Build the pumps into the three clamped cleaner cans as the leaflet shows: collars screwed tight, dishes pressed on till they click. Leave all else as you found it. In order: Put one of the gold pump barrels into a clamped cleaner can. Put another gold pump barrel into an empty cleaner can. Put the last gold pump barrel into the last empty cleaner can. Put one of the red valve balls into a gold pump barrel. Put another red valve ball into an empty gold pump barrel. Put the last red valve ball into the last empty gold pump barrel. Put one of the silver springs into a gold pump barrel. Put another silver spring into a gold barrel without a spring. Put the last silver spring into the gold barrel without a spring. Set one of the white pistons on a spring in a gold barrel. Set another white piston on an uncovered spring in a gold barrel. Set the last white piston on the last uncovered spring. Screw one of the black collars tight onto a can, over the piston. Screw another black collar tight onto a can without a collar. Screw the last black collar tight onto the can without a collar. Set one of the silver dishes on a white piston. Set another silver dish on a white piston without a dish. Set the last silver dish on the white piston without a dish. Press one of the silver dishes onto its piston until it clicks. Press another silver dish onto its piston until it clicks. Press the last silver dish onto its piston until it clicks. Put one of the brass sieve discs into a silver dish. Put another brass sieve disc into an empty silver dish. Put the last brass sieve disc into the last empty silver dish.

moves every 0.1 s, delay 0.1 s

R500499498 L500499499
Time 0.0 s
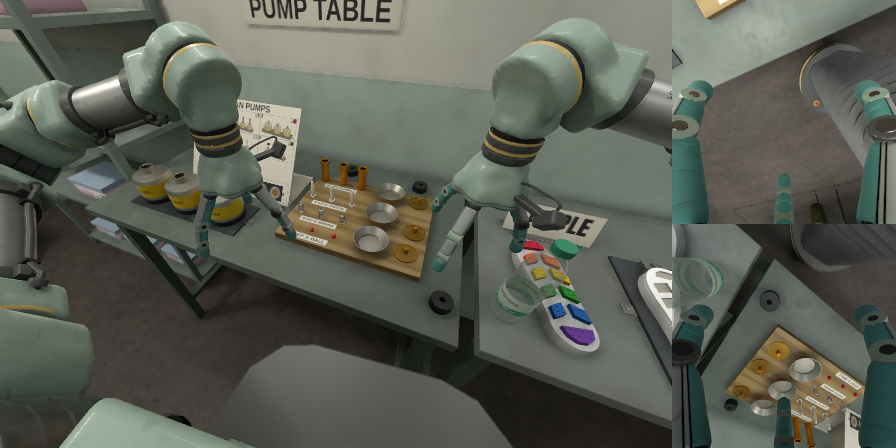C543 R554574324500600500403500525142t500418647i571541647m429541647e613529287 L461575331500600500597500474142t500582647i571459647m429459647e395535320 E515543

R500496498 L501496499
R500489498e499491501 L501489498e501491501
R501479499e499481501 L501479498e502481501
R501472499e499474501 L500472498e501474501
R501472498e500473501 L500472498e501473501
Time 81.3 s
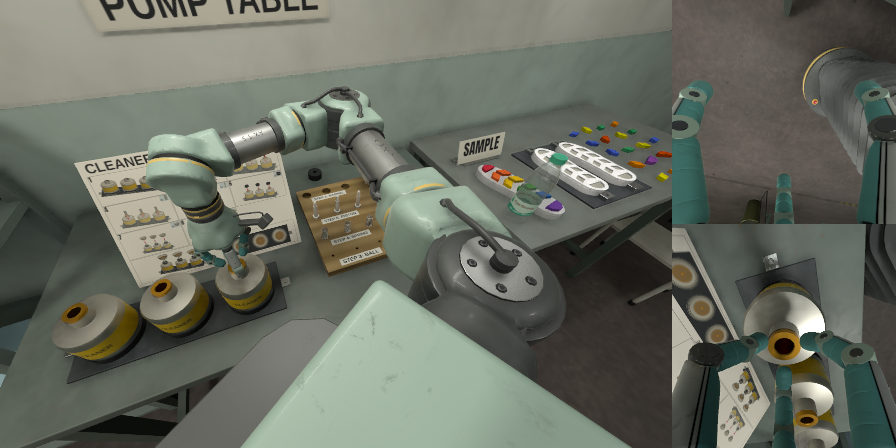C547 R447608325500600501459500409038t500473647i523514647m477513647e505550364 L386593203500600500536500593142t500582647i571459647m429459647e394547134 E450548

R504487502
R511483509
R521484518499500500500
R533492529
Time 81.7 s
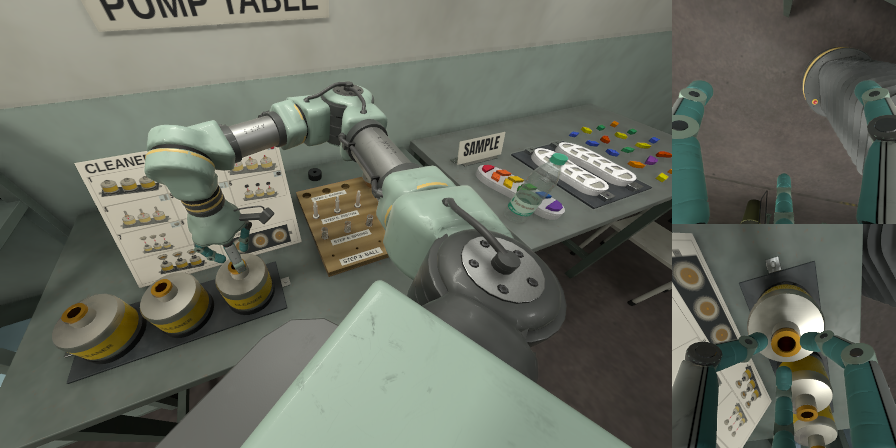C547 R448605326500600500459500409038t500473646i523514647m476513647e506549364 L386593203500600500536500593142t500582647i571459647m429459647e394547134 E450548

R542501536
R547509541
R548515542
R547518542
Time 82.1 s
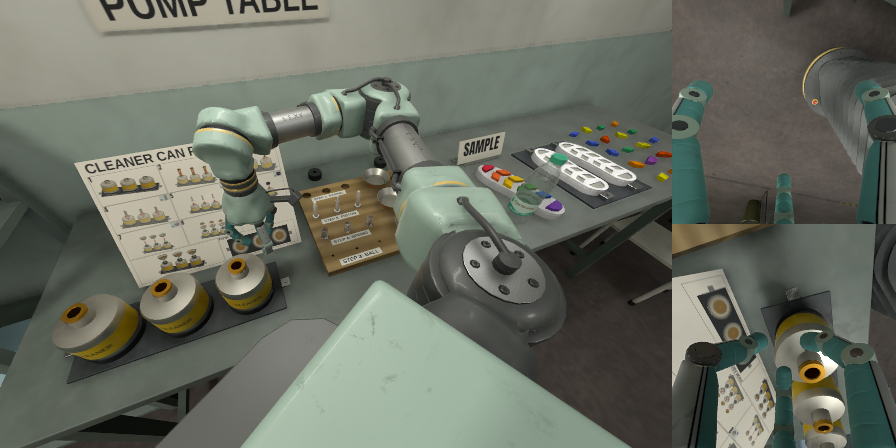C547 R461605338500600500459499409038t500473646i523514647m476513647e523548368 L386593203500600500536500593142t500582647i571459647m429459647e393547134 E450548

R547520541
R546521541
R546522541
R545523540
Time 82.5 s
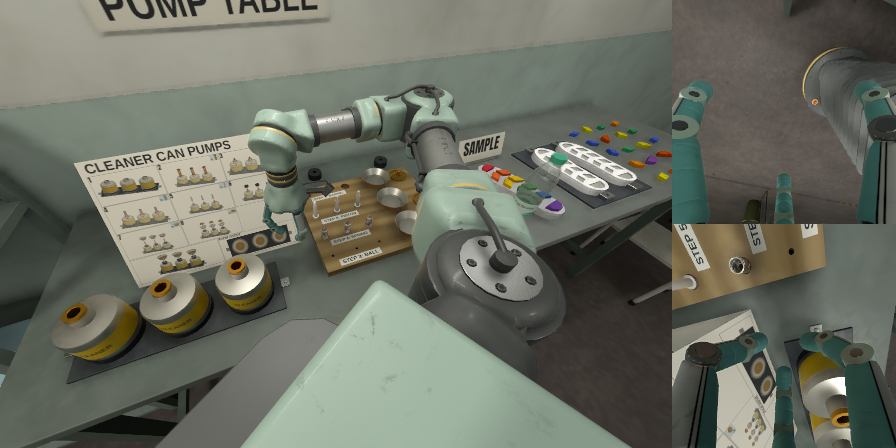C547 R476612352500600499460499409038t500473646i523514647m476513647e543551367 L386593203500600500536500593142t500582647i571459647m429459647e393547134 E450548

R543524539e544505490
R538524533e533502491
R529521524e522502493
R518515515e512502496
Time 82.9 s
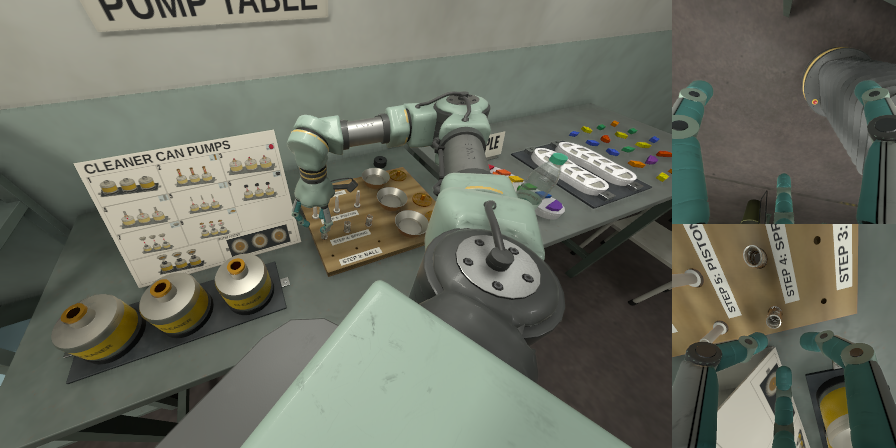C547 R489621364500600499460499409038t500473646i523514647m476513647e558553364 L386593203500600500536500593142t500582647i571459647m429459647e393547134 E450548

R509508507e505503498
hold
R501500500
hold
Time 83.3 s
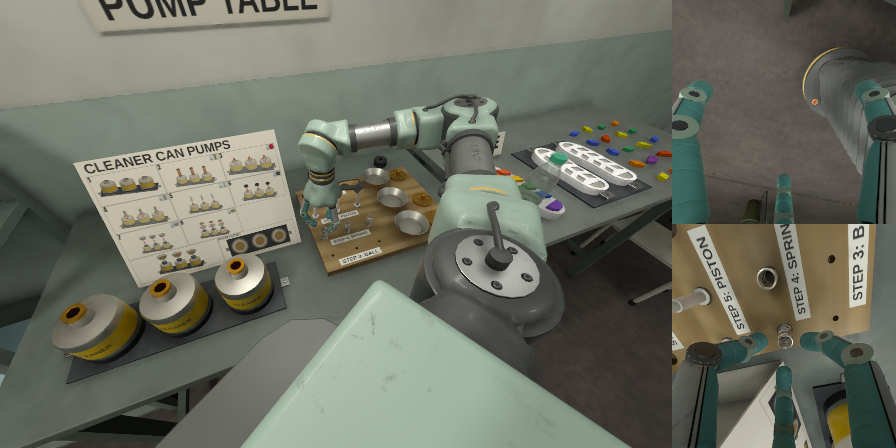C547 R493624367500600499459499409038t500473646i523514647m476513647e562553363 L386593203500600500536500593142t500582647i571459647m429459647e393547134 E450548

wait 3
R500498498
hold
R499498498
hold
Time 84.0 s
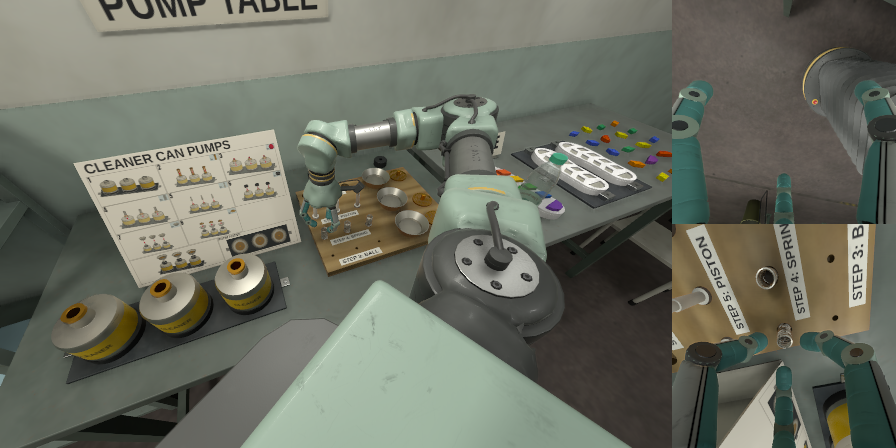C547 R493624367500600500459500409038t500473646i523514647m476513647e562553363 L386593203500600500536500593142t500582647i571459647m429459647e393547134 E450548

R500499499
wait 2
R501511499t500504500i495497499m504498500
R501522499
R501524499t500504500i495497499m504498500
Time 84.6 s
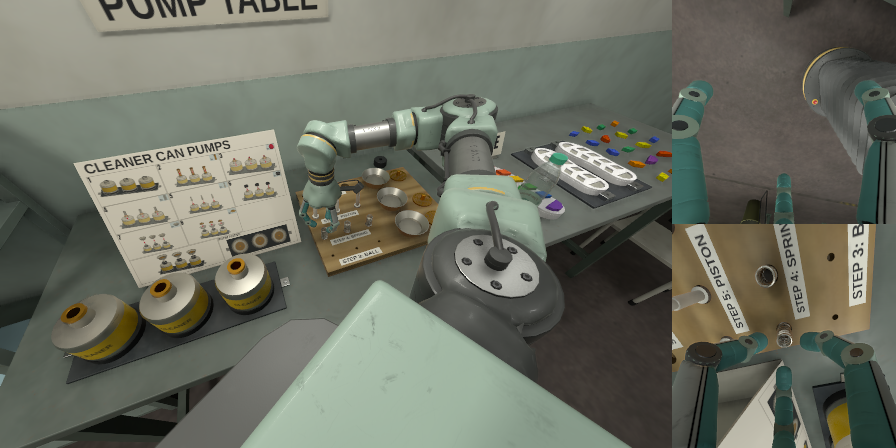C547 R492624367500600500459500409037t500473646i523513647m477513647e562554363 L386593203500600500536500593142t500582647i571459647m429459647e393547134 E450548

R501517499t500504500i496497500m504498500
Rt500504500i496498500m504498500
R501502499t500504500i496498500m504498500
Rt500504500i496498500m504497500
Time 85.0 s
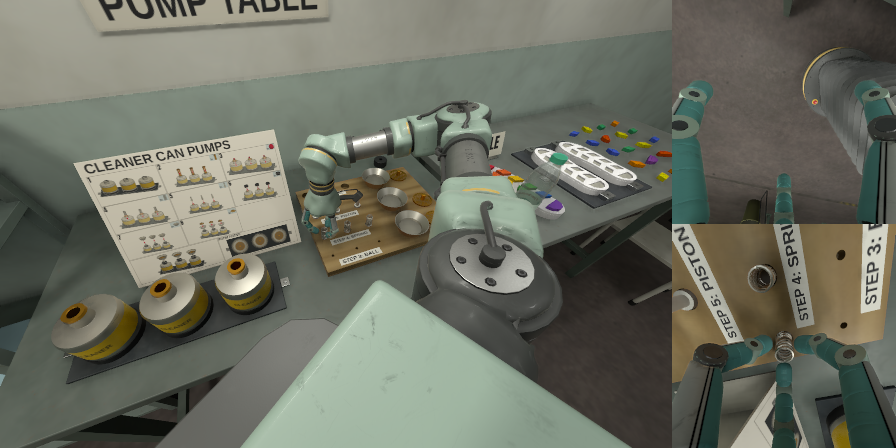C547 R492631367500600500459500409025t500479646i517510647m482511647e561556363 L386593203500600500536500593142t500582647i571459647m429459647e393547134 E450548

Rt500504500i496498500m504497500
Rt500504500i496498500m504497500
Rt500504500i496497500m505498500
Rt500502499i497498498m504498498
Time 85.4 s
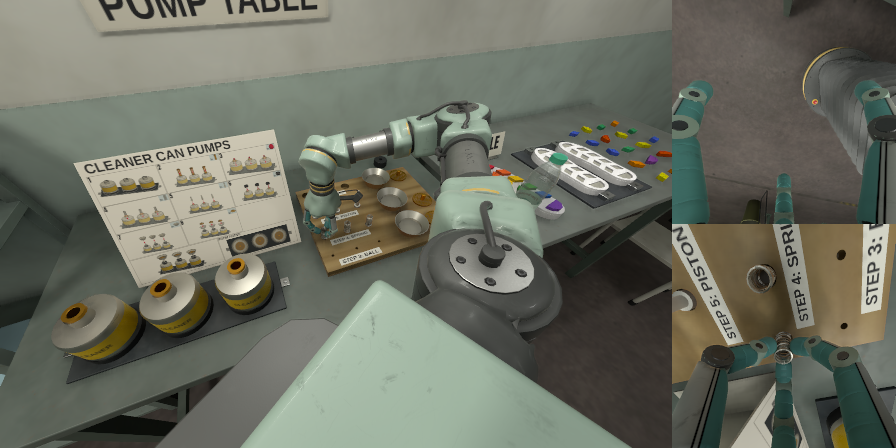C547 R492631367500600500459500409017t500483647i513508647m486508647e561556363 L386593203500600500536500593142t500582647i571459647m429459647e393547134 E450548

Rt500505497i493496495m508496495
Rt500508496i489494493m511493493
R501498500t500508496
R501491499m510494495
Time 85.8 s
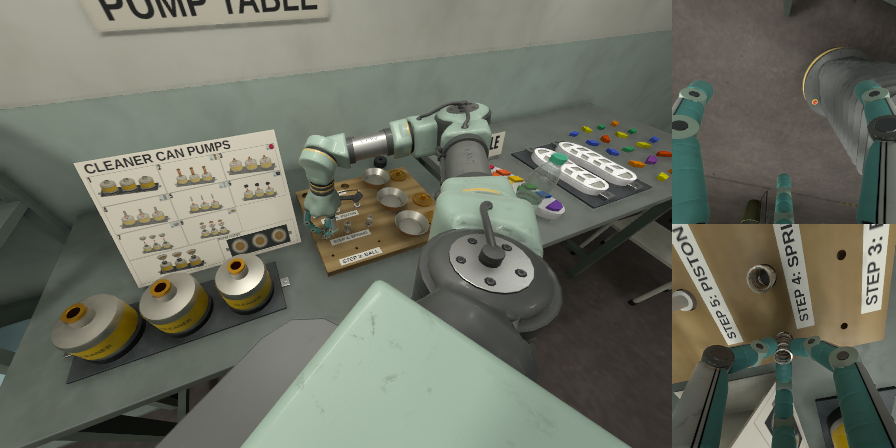C547 R492632367500600500459500409014t500484646i513507646m487507646e561556363 L386593203500600500536500593142t500582647i571459647m429459647e393547134 E450548

R500482499
R496471496
R489462492
R476458484
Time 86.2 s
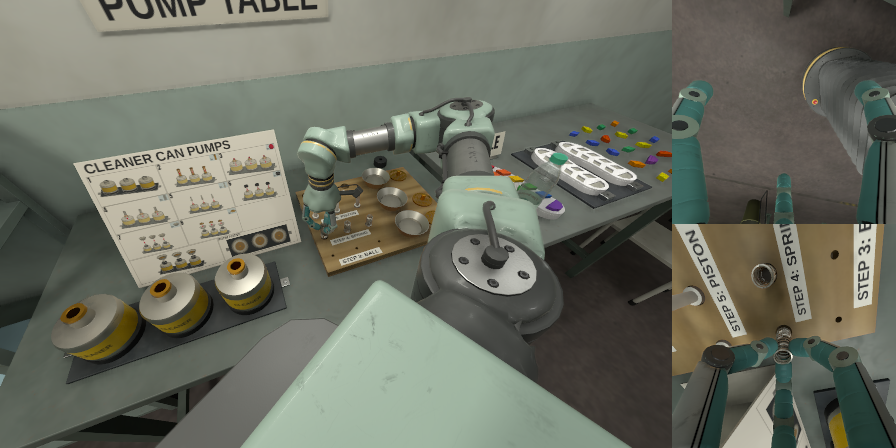C547 R492626366500600500459500409014t500484646i512507646m487507646e561555363 L386593203500600500536500593142t500582647i571459647m429459647e393547134 E450548

R463458477
R452462471
R446466467
R443470466e434487508
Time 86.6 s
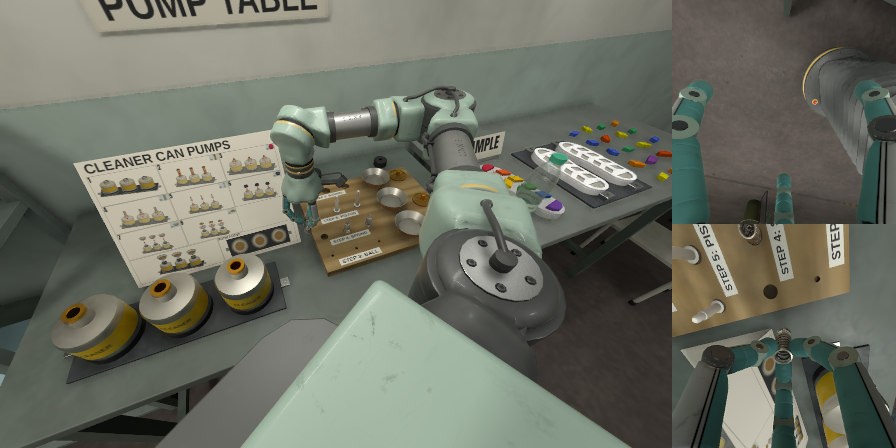C547 R479613359500600500459500409014t500484646i512507646m487507646e552551366 L386593203500600500536500593142t500582647i571459647m429459647e393547134 E450548

R443473465e431485504
R443475465
R443478464
R442479464
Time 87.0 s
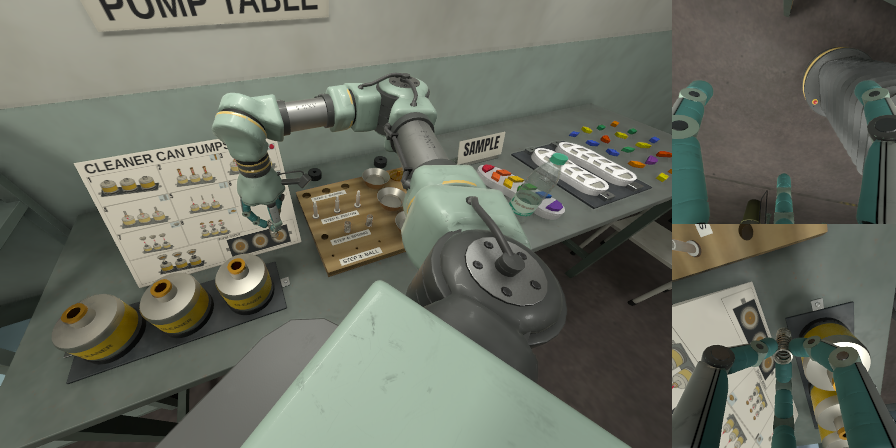C547 R460604348500600500459500409014t500484646i512507646m487507646e531546368 L386593203500600500536500593142t500582647i571459647m429459647e393547134 E450548

R442480464
R441481464
R441482464
R441483464
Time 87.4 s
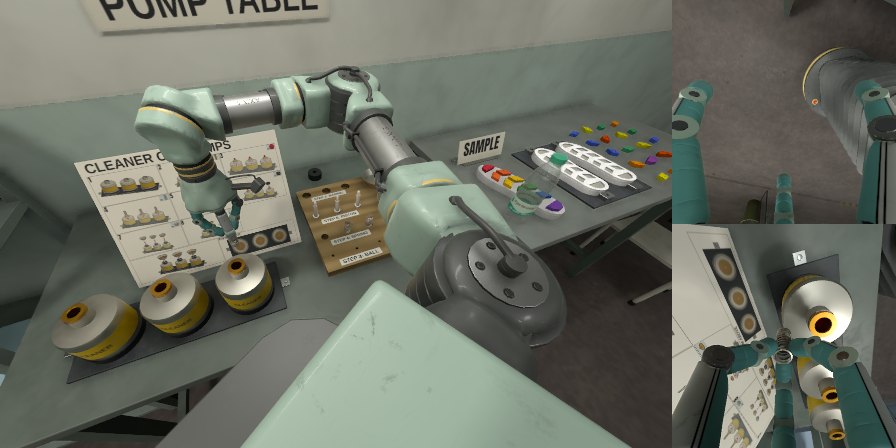C547 R440598336500600500459500409014t500484646i512507646m487507646e508543364 L386593203500600500536500593142t500582647i571459647m429459647e394547134 E450548

R442484464
R442485464
R442485464
R441487464
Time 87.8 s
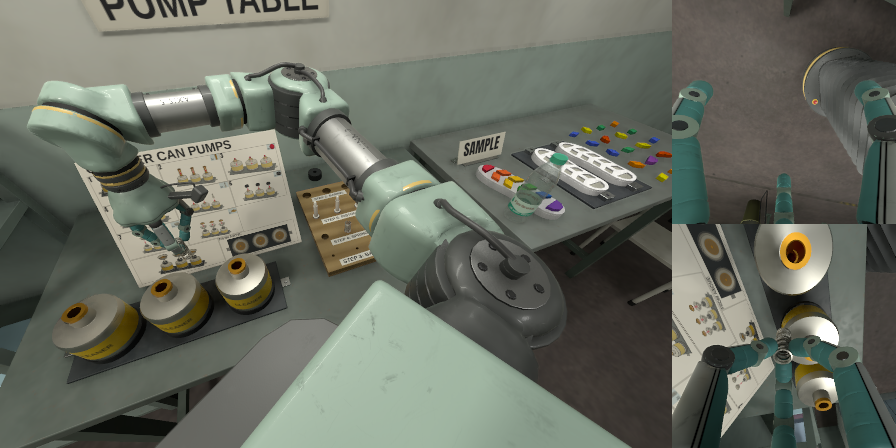C547 R421593324501600500459500409014t500484646i512507646m487507646e487539355 L387593203500600500536500593142t500582647i571459647m429459647e394547134 E450548

R441488464
R441490464
R441492464
R442497464
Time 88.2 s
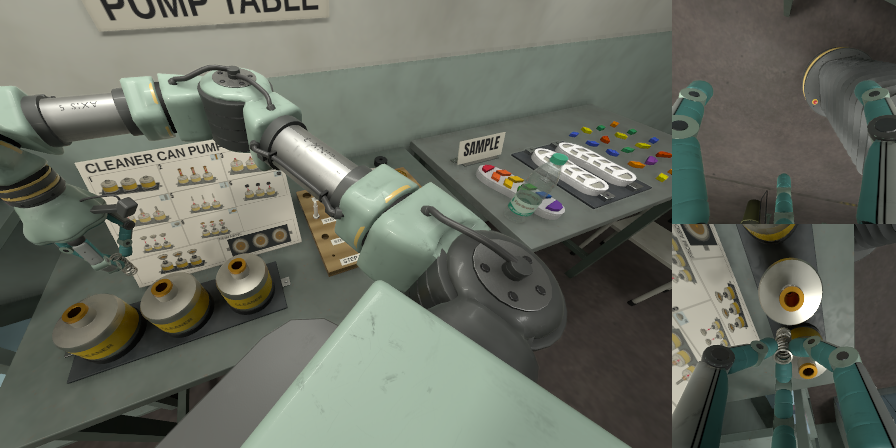C547 R400589312501600499459500409014t500484646i512507646m487507646e468536340 L387593203500600500536500593142t500582647i571459647m429459647e394547134 E450548

R444502466
R452511470
R463519477
R478523486
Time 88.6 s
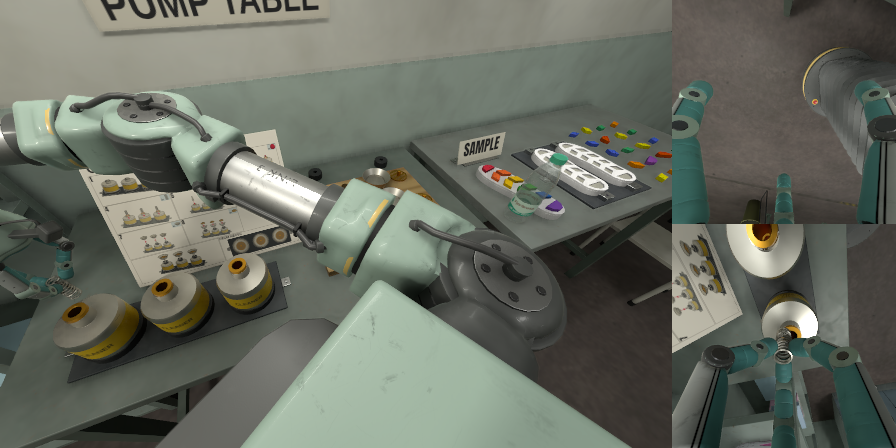C547 R382591301501600499459500409014t500484646i512507646m487507646e453536318 L387593203500600500536500593142t500582647i571459647m429459647e394547135 E450548

R490521494
R498513499i491494495m510494494
R502507500
hold
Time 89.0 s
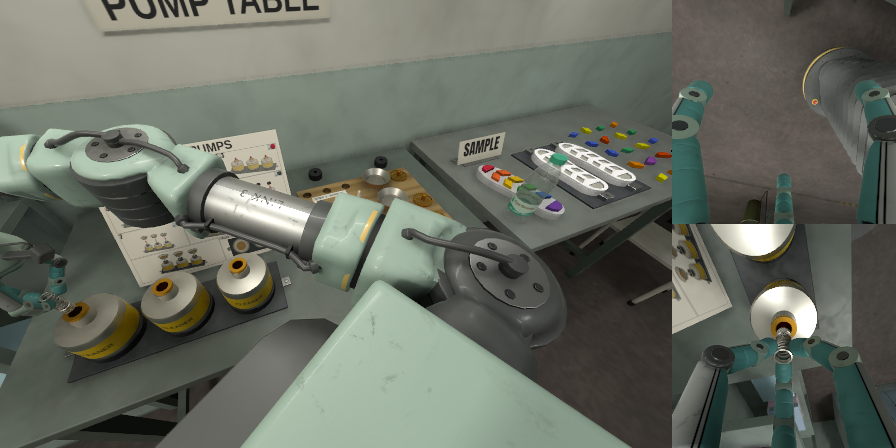C547 R377598299500600500459500409014t500484646i513507646m487507646e448541309 L387593203500600500536500593142t500582647i571459647m429459647e394547135 E450548

hold
hold
hold
hold
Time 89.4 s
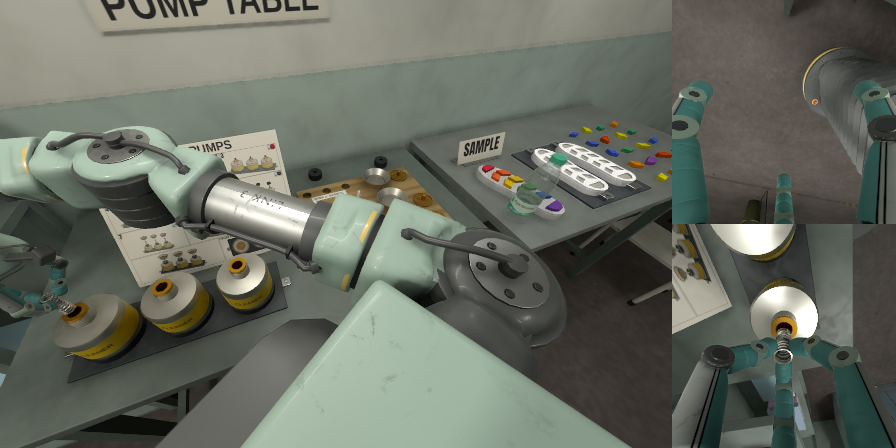C547 R377598299500600500459500409014t500484646i513507646m487507646e448541309 L387593203500600500536500593142t500582647i571459647m429459647e394547135 E450548

hold
R505498501
R506498501
hold
hold
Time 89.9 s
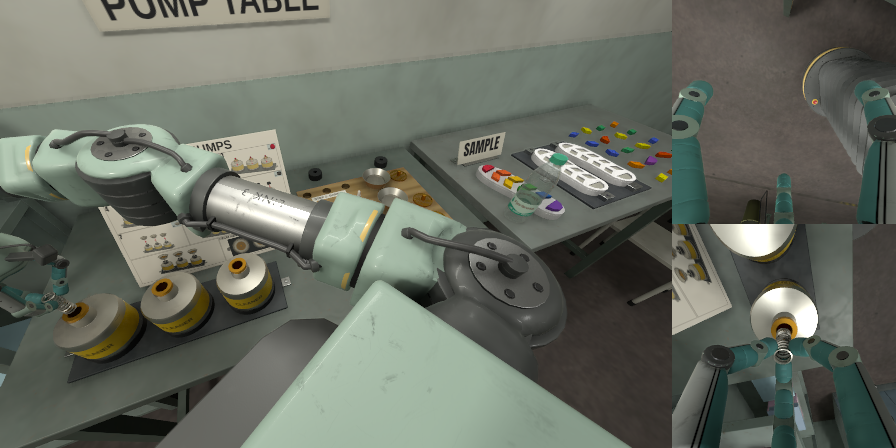C547 R378598299500600500460500409014t500484646i513507646m487507646e448541309 L387593203500600500536500593142t500582647i571459647m429459647e394547135 E450548

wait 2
R502501499
R502503499
R502504499
R503503500
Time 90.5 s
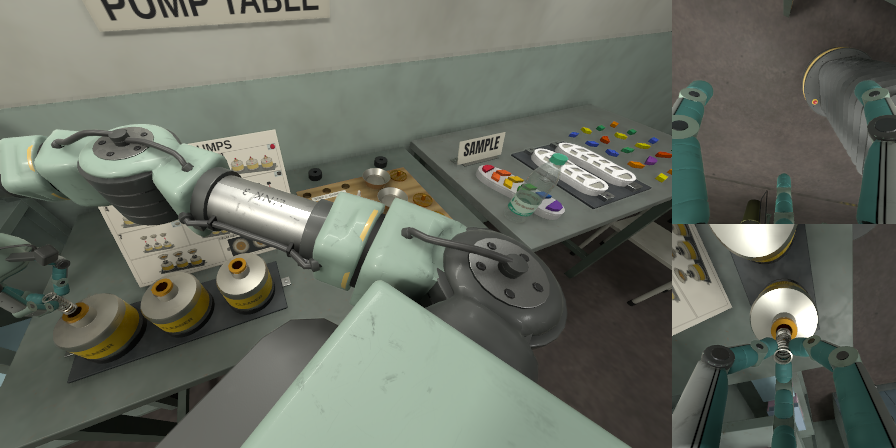C547 R378599299500600500460500409014t500484646i513507646m487507646e448542310 L387593203500600500536500593142t500582647i571459647m429459647e394547135 E450548

R503502500
R503502500
R503503500
R503503500
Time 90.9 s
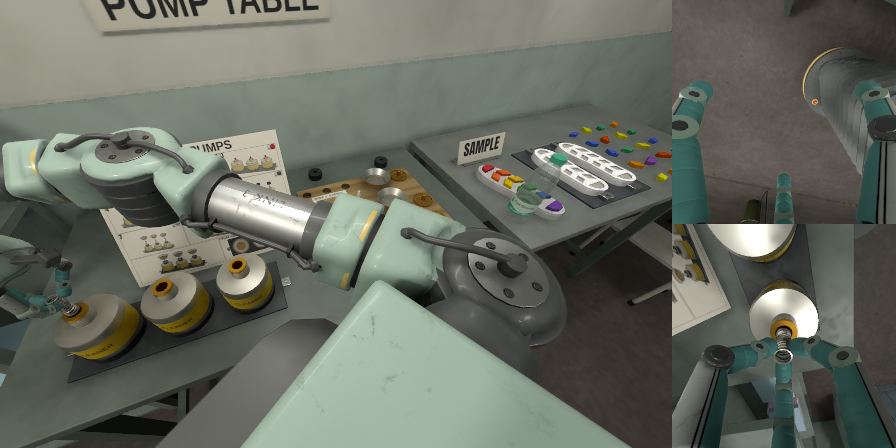C547 R378600299500600500459500409014t500484646i513507646m487507646e448542310 L387593203500600500536500593142t500582647i571459647m429459647e394547135 E450548

R503502500
hold
hold
Rt500508496i490496495m509494495
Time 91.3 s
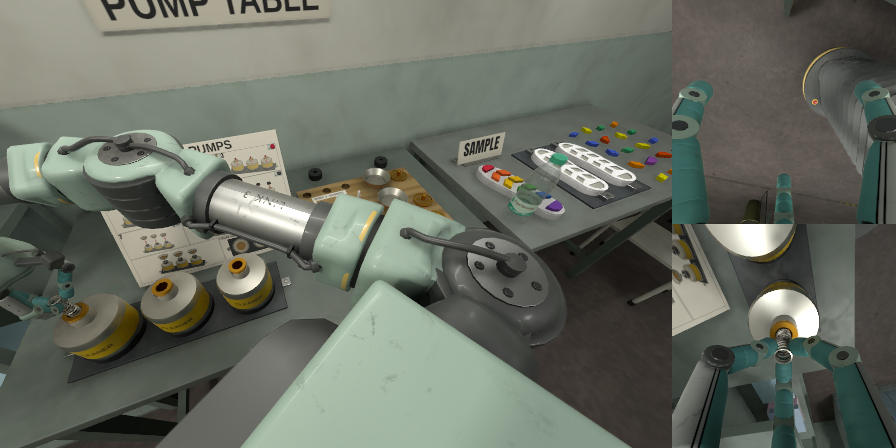C547 R378601299500600500459500409014t500484646i513507646m487507646e448543310 L387593203500600500536500593142t500582647i571459647m429459647e394547135 E450548

hold
hold
R503508500t500504498i495497498m505497498
R503516500t500499500i500499500m501500500
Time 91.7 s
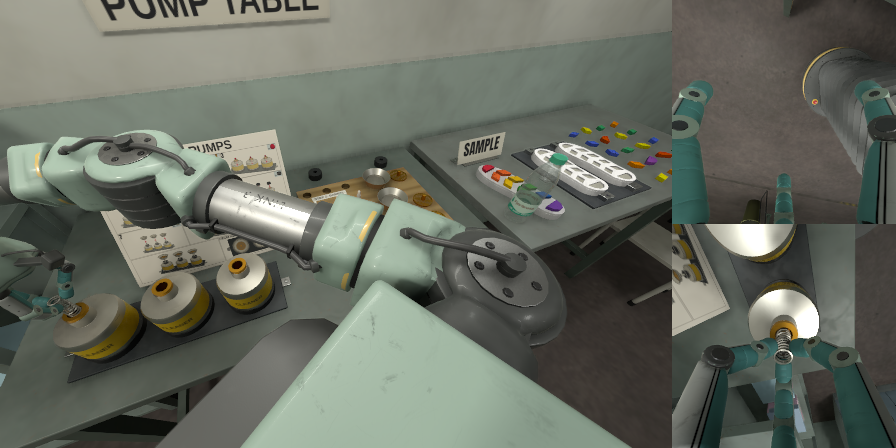C547 R378601299500600500459500409014t500484646i512508646m487507646e448543310 L387593203500600500536500593142t500582647i571459647m429459647e394547135 E450548

R503521500t500498500i502500500m499501500
R503519500t500497500i503501499m498501499
R503512500t500497500i503502499m497502499
Rt500492500i508505500m493504500
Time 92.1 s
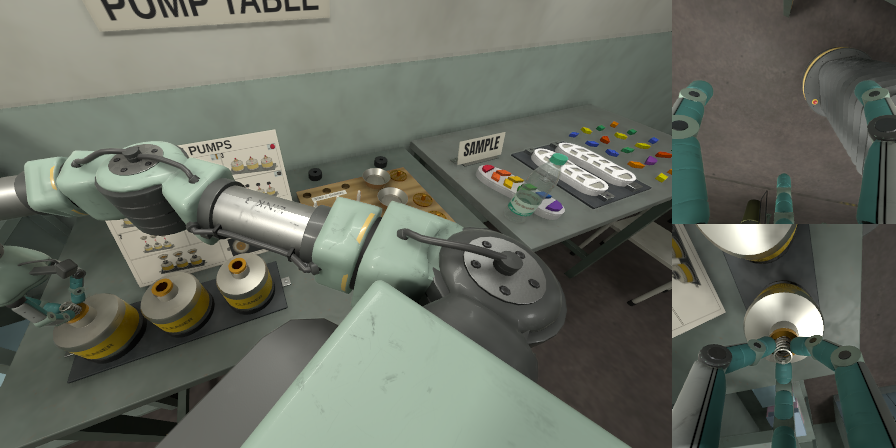C547 R378608299500600500460500409019t500481646i515508646m485508646e448547311 L387593203500600500536500593142t500582647i571459647m429459647e394547135 E450548

Ri508505501m492505501
hold
Rt500498501
R503497500
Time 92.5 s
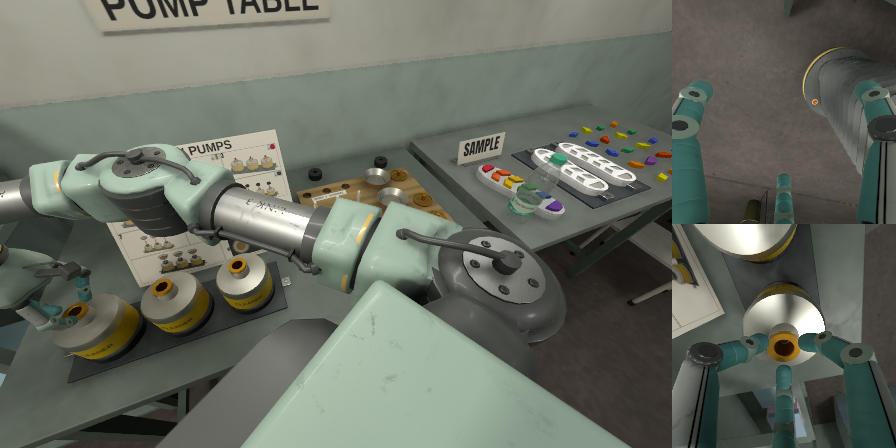C547 R378609299500600500459500409036t500474646i522513646m478513647e448548311 L387593203500600500536500593142t500582647i571459647m429459647e394547135 E450548

R505489501
R510479504
R524472512
R539472520
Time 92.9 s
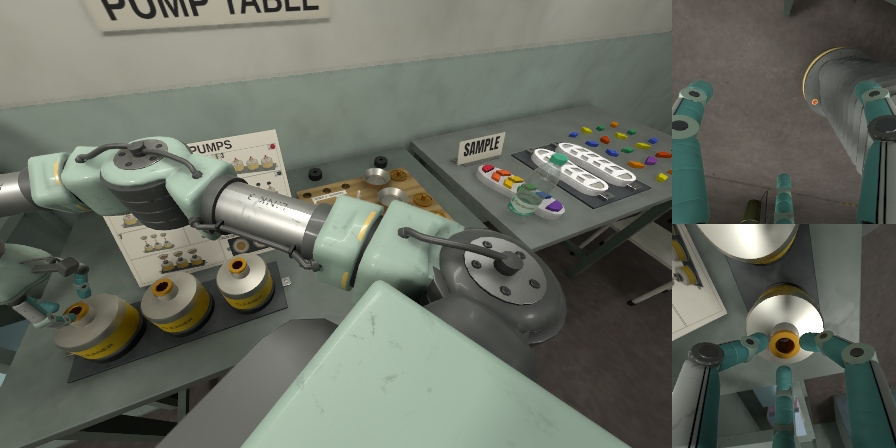C547 R379605299500600500459500409037t500474647i523513646m477513647e449546312 L387593203500600500536500593142t500582647i571459647m429459647e394547135 E450548

R552477529
R560484533e542494562
R564491535e546498559
R565496534e548503554
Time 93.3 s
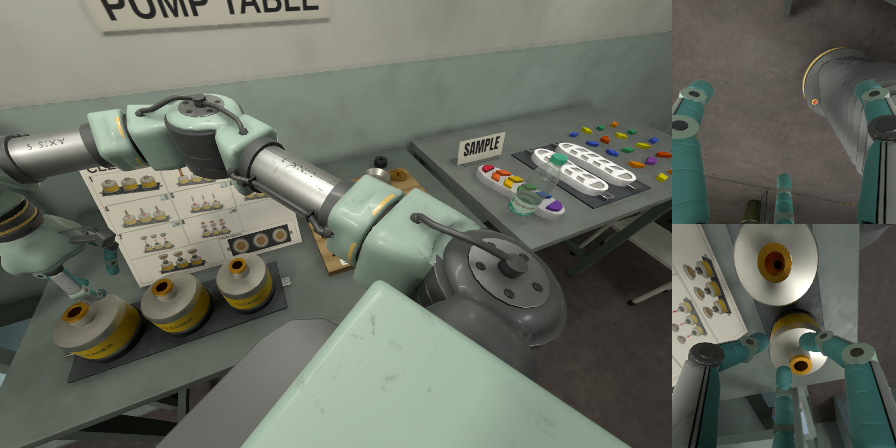C547 R395598309499600500459500409037t500474647i523513646m477513647e460541331 L387593203500600500536500593142t500582647i571459647m429459647e394547135 E450548

R565499534
R564500534
R564501535
R564503535
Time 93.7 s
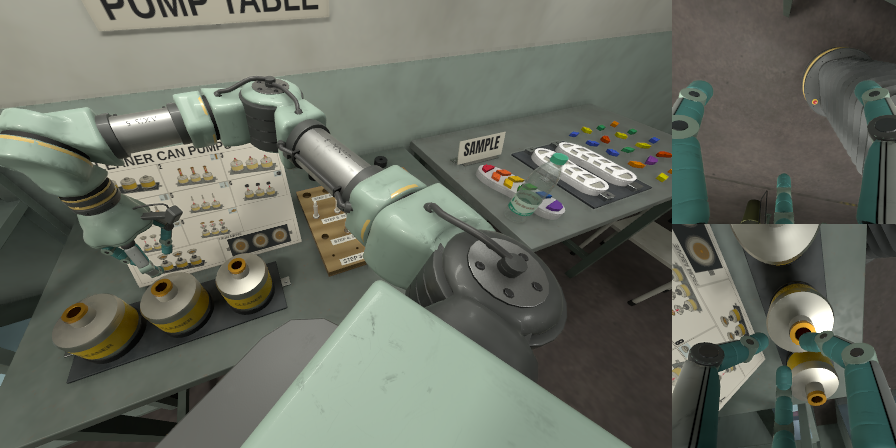C547 R416598320499600500459500409037t500474647i523513646m477513647e477542349 L387593203500600500536500593142t500582647i571459647m429459647e394547134 E450548

R564504535
R564505535
R564506535
R564507534
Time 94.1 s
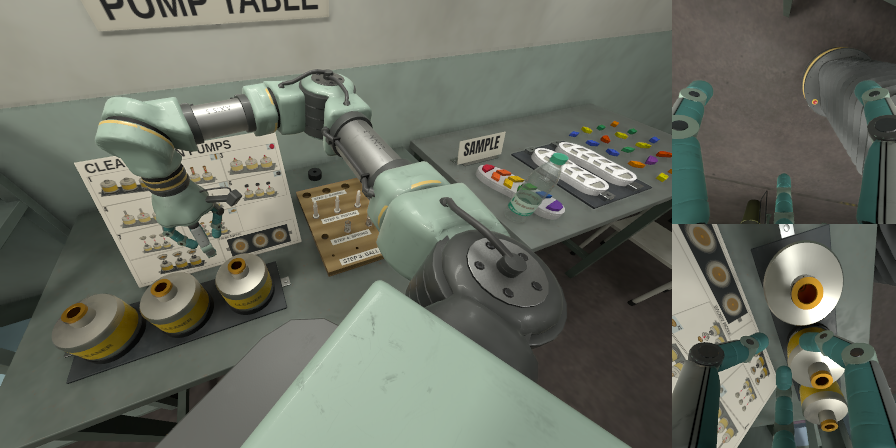C547 R436600332499600500459500409037t500474647i523513646m477513647e498543361 L387593203500600500536500593142t500582647i571459647m429459647e394547134 E450548

R563507534
R563507534
R563508535
R563509535
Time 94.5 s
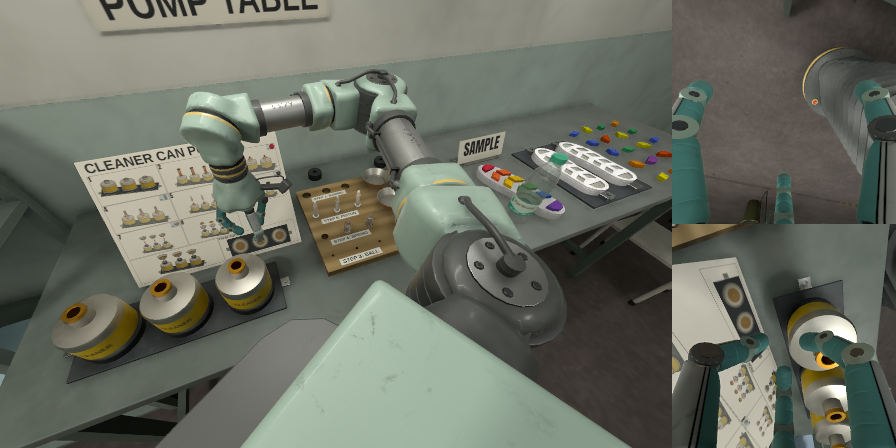C547 R457602343499600500459499409037t500474647i523513646m477513647e520545367 L386593203500600500536500593142t500582647i571459647m429459647e394547134 E450548

R563511535
R563511534
R563513533
R562514533
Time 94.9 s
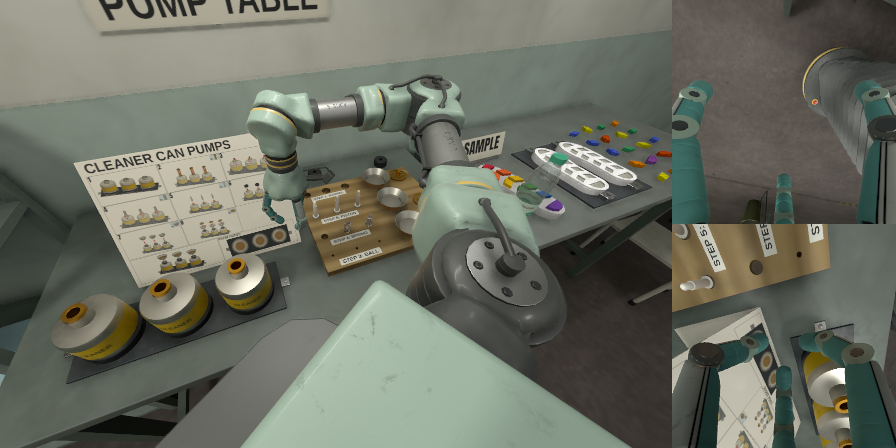C547 R477606355500600499460499409037t500474647i523513646m477513647e544547367 L386593203500600500536500593142t500582647i571459647m429459647e393547134 E450548

R561517533
R560520533501500500500
R557525531
R552529528
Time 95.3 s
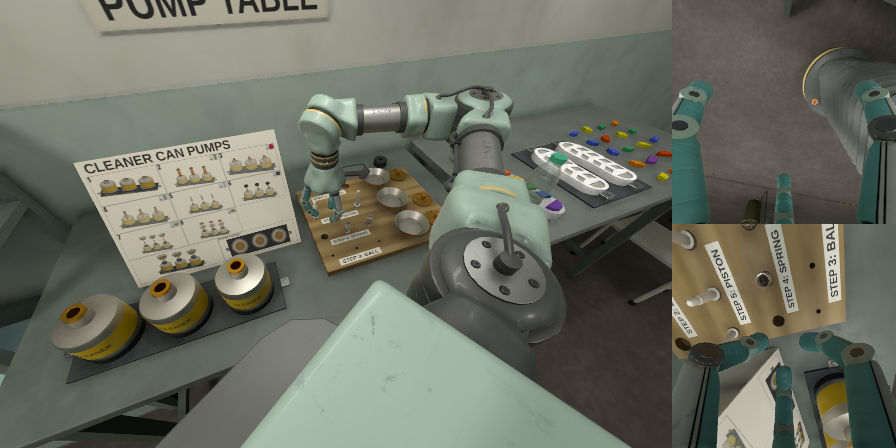C547 R497612366499600500460499409037t500474647i523513646m477513647e565550362 L386593203500600500536500593142t500582647i571459647m429459647e393547134 E450548

R539531521
R526528513
R513519506
hold
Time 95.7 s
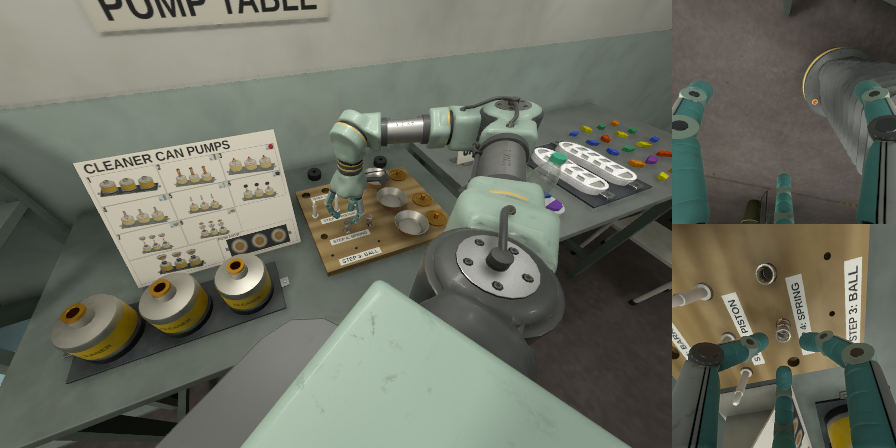C547 R509622373500600500460500409037t500474647i523513646m477513647e576552356 L386593203500600500536500593142t500582647i571459647m429459647e393547134 E450548

hold
hold
hold
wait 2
R498498499
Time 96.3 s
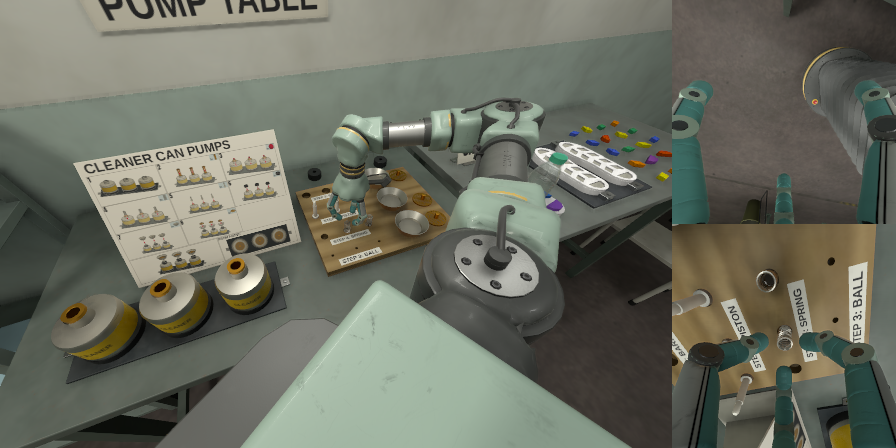C547 R510624373500600500459500409037t500474647i523513646m477513647e578552356 L386593203500600500536500593142t500582647i571459647m429459647e393547134 E450548

R497498498
hold
hold
hold
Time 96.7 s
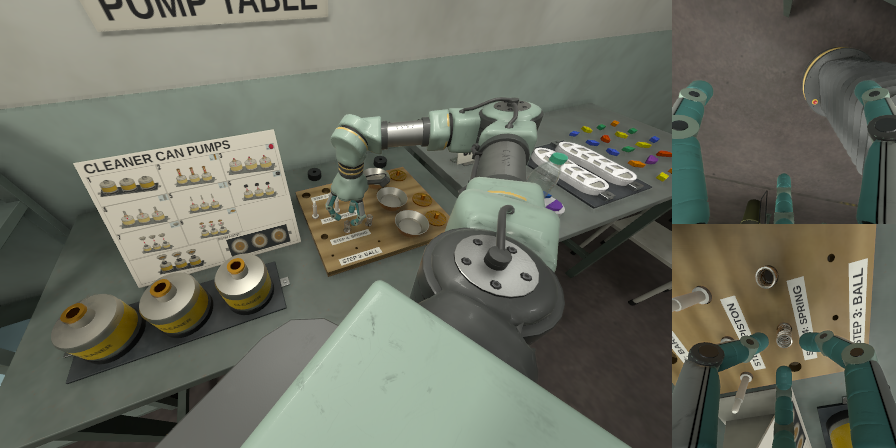C547 R509624373500600500459500409037t500474647i523513646m477513647e577552356 L386593203500600500536500593142t500582647i571459647m429459647e393547134 E450548

hold
R501511499t500506500i496498500m505497500
R501522500500500499500
R501524500t500506500i496498500
R500517500t500506500i496498500m505497500
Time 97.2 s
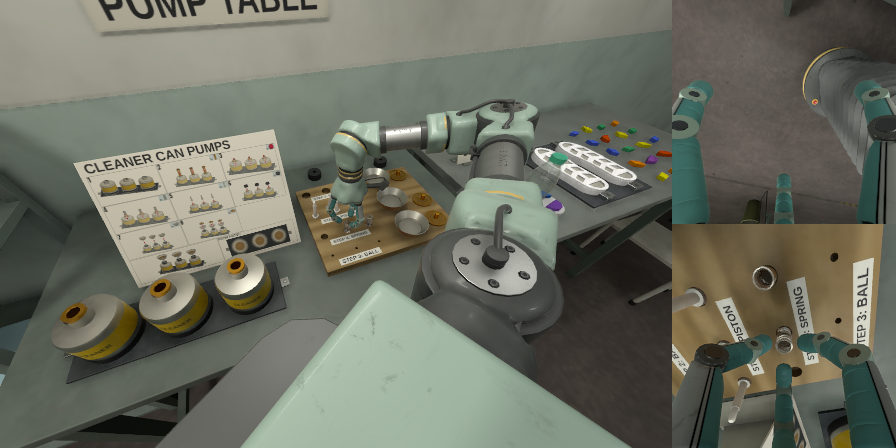C547 R509628373500600500460500409029t500479647i520512646m480511647e576553357 L386593203500600500536500593142t500582647i571459647m429459647e393547134 E450548

Rt500506500i496498500m505497500
Rt500506500i496498500m505497500
Rt500506500i496497500m505497500
R501499499t500506500i496497500m505497500
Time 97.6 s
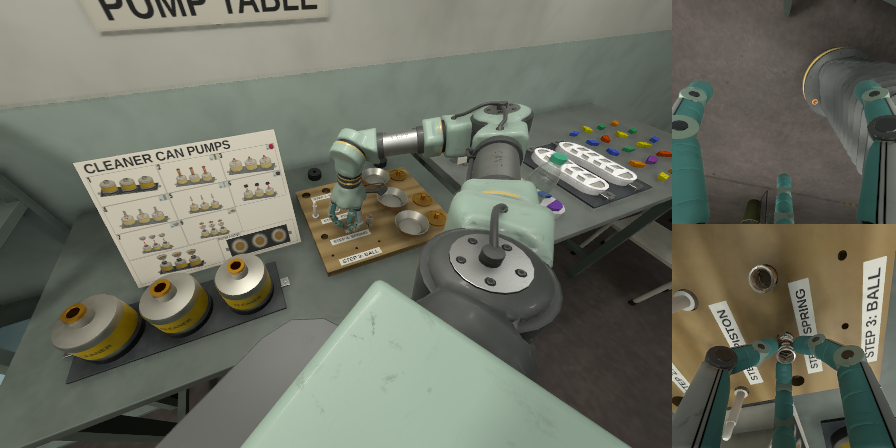C547 R509631373501600500459500409018t500485647i516509647m485508647e575554357 L386593203500600500536500593142t500582647i571459647m429459647e393547134 E450548

Rt500502499i498499499m503499499
Rt500505497i494497497m507496496
Rt500508495i490494494m511494493
Rt500509495i489493494m512493493
hold
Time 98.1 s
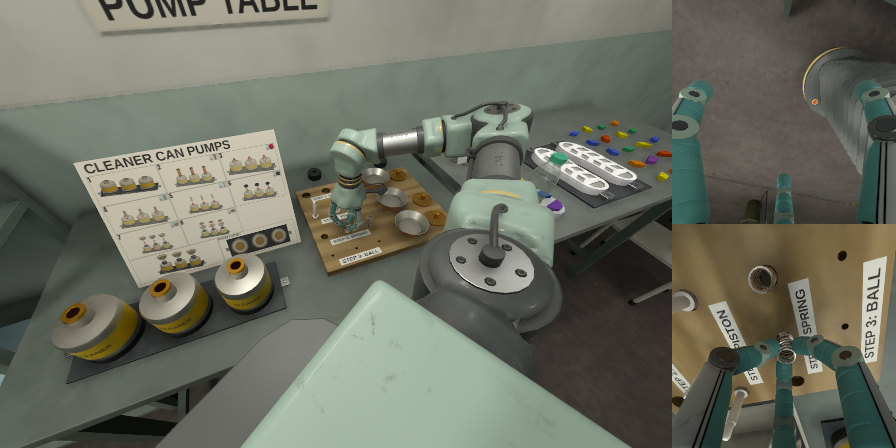C547 R509631373501600500459500409014t500487647i515509646m487508647e575554357 L386593203500600500536500593142t500582647i571459647m429459647e393547134 E450548

R501498499
R501491499i489494494m510493494
R500484498
R495474496
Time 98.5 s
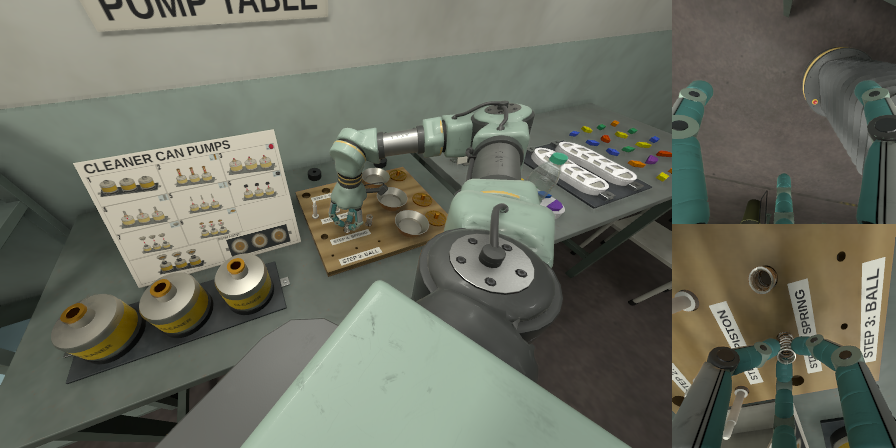C547 R509630373501600500459500409014t500487646i515508646m487508647e575554357 L386593203500600500536500593142t500582647i571459647m429459647e393547134 E450548

R488468491
R475465483e483491510
R463464476e471491515
R454466470e460490519
